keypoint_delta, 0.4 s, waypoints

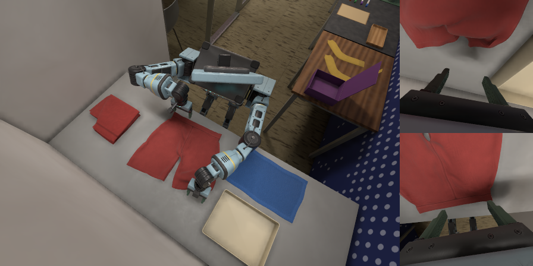R -70 939 574, 0 100 1, -90 -1 44, 93. L 16 1034 102, -17 92 -34, 89 0 -45, 77. Base. Camera 1907, 3 90 43, 100 -4 0

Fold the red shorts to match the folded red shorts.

R500500500499500500500500501 L482500510500500500500500500 B500518500
